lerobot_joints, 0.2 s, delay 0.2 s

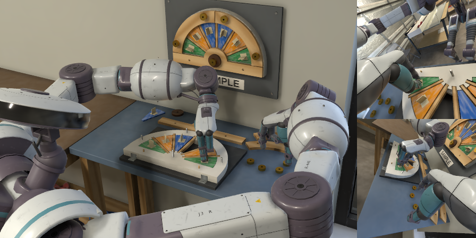R joints 137 36 -95 77 126 -68 -51, 846 -89 950, 0 1 -100, 5 100 1, 60, tips 21 3 154, 21 113 155, 9 54 93. L joints 130 41 -92 87 138 -82 -83, 717 99 900, -8 -13 -99, 58 80 -15, 0, tips 23 -44 153, 27 -66 156, 9 -56 78. Torso joints 269. Camera -110 -924 1755, 51 72 -48, 80 -60 -5
{"right_j1.pos": 136.6, "right_j2.pos": 36.4, "right_j3.pos": -94.6, "right_j4.pos": 77.0, "right_j5.pos": 125.8, "right_j6.pos": -67.9, "right_j7.pos": -51.3, "right_grip.pos": 50, "right_thumb_x.pos": 21.1, "right_thumb_y.pos": 3.1, "right_thumb_z.pos": 153.7, "right_index_x.pos": 21.1, "right_index_y.pos": 112.8, "right_index_z.pos": 155.0, "right_middle_x.pos": 8.5, "right_middle_y.pos": 54.4, "right_middle_z.pos": 92.8, "left_j1.pos": 130.4, "left_j2.pos": 41.1, "left_j3.pos": -92.4, "left_j4.pos": 87.0, "left_j5.pos": 137.8, "left_j6.pos": -82.5, "left_j7.pos": -83.2, "left_grip.pos": 0, "left_thumb_x.pos": 22.8, "left_thumb_y.pos": -44.4, "left_thumb_z.pos": 153.3, "left_index_x.pos": 27.1, "left_index_y.pos": -65.8, "left_index_z.pos": 155.6, "left_middle_x.pos": 8.9, "left_middle_y.pos": -55.7, "left_middle_z.pos": 78.2, "t1.pos": 268.7}

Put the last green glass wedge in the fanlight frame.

{"right_j1.pos": 136.6, "right_j2.pos": 36.4, "right_j3.pos": -94.6, "right_j4.pos": 77.0, "right_j5.pos": 125.8, "right_j6.pos": -67.9, "right_j7.pos": -51.3, "right_grip.pos": 50, "right_thumb_x.pos": 21.1, "right_thumb_y.pos": 3.2, "right_thumb_z.pos": 153.7, "right_index_x.pos": 21.1, "right_index_y.pos": 113.0, "right_index_z.pos": 155.0, "right_middle_x.pos": 8.5, "right_middle_y.pos": 54.8, "right_middle_z.pos": 93.0, "left_j1.pos": 130.4, "left_j2.pos": 41.1, "left_j3.pos": -92.4, "left_j4.pos": 87.0, "left_j5.pos": 137.8, "left_j6.pos": -82.4, "left_j7.pos": -83.2, "left_grip.pos": 7, "left_thumb_x.pos": 21.9, "left_thumb_y.pos": -37.2, "left_thumb_z.pos": 153.2, "left_index_x.pos": 24.2, "left_index_y.pos": -75.6, "left_index_z.pos": 155.3, "left_middle_x.pos": 8.9, "left_middle_y.pos": -54.2, "left_middle_z.pos": 90.8, "t1.pos": 268.7}
